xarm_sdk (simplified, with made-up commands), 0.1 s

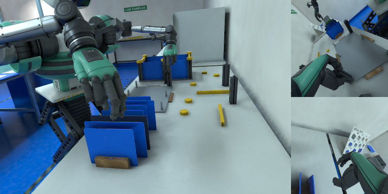R 604 -225 1009, 0 1 -100, 97 -26 0, 42, tips 15 18 125, 24 75 125, 6 76 126, -10 40 66, -21 39 60. L 272 440 912, 0 -2 -100, -46 89 -2, 21, tips 15 -29 124, 24 -65 125, 7 -64 125, -10 -43 56, -22 -42 51. Base. Camera 947 -470 1184, -65 68 -35, 74 66 -10
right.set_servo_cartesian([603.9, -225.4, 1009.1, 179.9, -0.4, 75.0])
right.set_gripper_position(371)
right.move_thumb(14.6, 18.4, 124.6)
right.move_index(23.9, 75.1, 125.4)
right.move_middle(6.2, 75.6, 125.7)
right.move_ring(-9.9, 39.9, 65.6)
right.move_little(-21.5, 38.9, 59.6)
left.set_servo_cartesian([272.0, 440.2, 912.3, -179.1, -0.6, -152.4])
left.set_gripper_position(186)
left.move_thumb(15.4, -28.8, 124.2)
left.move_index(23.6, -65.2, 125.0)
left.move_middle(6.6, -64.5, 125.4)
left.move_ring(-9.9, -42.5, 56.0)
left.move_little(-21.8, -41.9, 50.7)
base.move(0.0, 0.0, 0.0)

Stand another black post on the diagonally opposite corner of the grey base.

right.set_gripper_position(373)
right.move_thumb(14.7, 18.1, 124.6)
right.move_ring(-10.0, 39.9, 65.7)
right.move_little(-21.3, 38.8, 59.7)
left.set_servo_cartesian([270.9, 439.6, 905.0, -179.1, -0.5, -152.4])
left.set_gripper_position(56)
left.move_thumb(17.0, -45.2, 119.3)
left.move_index(22.6, -58.2, 123.1)
left.move_middle(6.1, -54.8, 121.6)
left.move_ring(-10.2, -41.9, 56.2)
left.move_little(-21.2, -41.0, 51.1)
base.move(0.1, 0.1, 0.0)
